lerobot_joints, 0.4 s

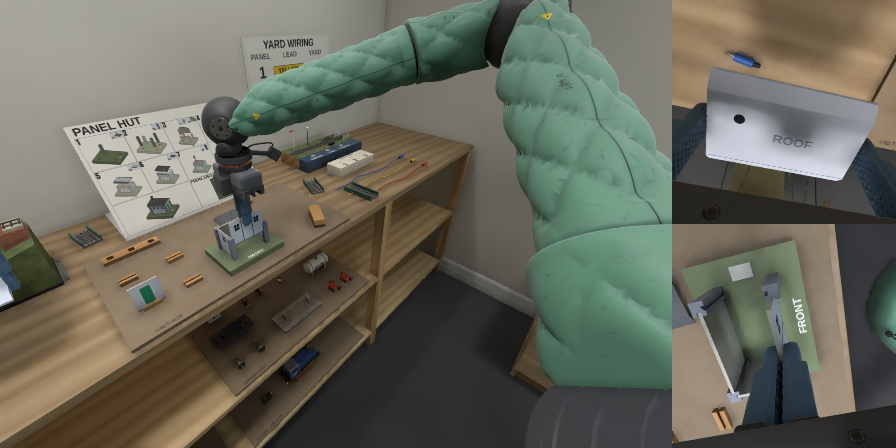R joints 123 38 -123 111 -69 71 134, 720 -140 117, -1 1 -100, -95 -31 0, 2. L joints 100 60 -88 119 -71 99 -101, 628 274 160, -16 -5 -98, 31 -95 0, 105. Torso joints 503. Camera 139 -42 481, 72 -41 -56, -49 -87 1
{"right_j1.pos": 122.7, "right_j2.pos": 37.8, "right_j3.pos": -122.8, "right_j4.pos": 110.7, "right_j5.pos": -69.0, "right_j6.pos": 70.9, "right_j7.pos": 134.0, "right_grip.pos": 2, "left_j1.pos": 99.6, "left_j2.pos": 59.8, "left_j3.pos": -87.6, "left_j4.pos": 118.6, "left_j5.pos": -71.3, "left_j6.pos": 98.8, "left_j7.pos": -101.4, "left_grip.pos": 96, "t1.pos": 503.1}

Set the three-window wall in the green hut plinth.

{"right_j1.pos": 120.5, "right_j2.pos": 37.4, "right_j3.pos": -123.9, "right_j4.pos": 111.2, "right_j5.pos": -71.7, "right_j6.pos": 68.8, "right_j7.pos": 135.2, "right_grip.pos": 0, "left_j1.pos": 99.6, "left_j2.pos": 59.9, "left_j3.pos": -87.6, "left_j4.pos": 118.7, "left_j5.pos": -71.2, "left_j6.pos": 98.8, "left_j7.pos": -101.3, "left_grip.pos": 87, "t1.pos": 503.2}
